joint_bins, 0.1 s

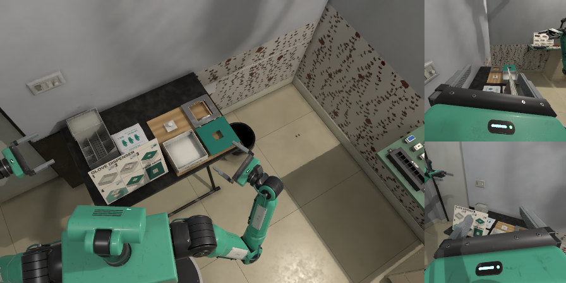R joints -7 30 65 138 -69 82 -36, 348 -407 1190, 77 64 -7, 63 -73 25, 110. L joints 14 47 11 125 111 -60 134, 501 257 1182, 42 -90 -7, -89 -40 -22, 110. Torso joints 649. Base. Camera -147 -173 2383, 42 -15 -89, -20 -98 6

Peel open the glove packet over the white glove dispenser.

128 128 128 128 128 128 128 255 128 128 128 128 128 128 128 255 128 128 103 138
